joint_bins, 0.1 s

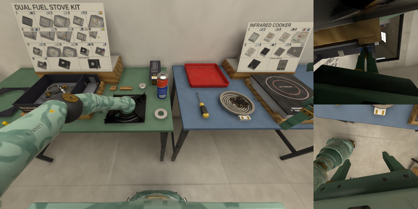R joints 91 93 -68 125 144 -127 58, 333 -429 256, 0 0 -100, 34 -94 0, 92. L joints 80 11 -129 50 116 -160 9, 541 369 82, -1 100 -3, -92 0 39, 7. Torso joints 314. Base. Head 0 50. Camera 153 0 545, 64 0 -76, 0 -100 0

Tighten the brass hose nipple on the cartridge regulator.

128 128 128 128 128 128 128 213 127 130 134 130 127 123 92 1 128 128 128 128 128 128
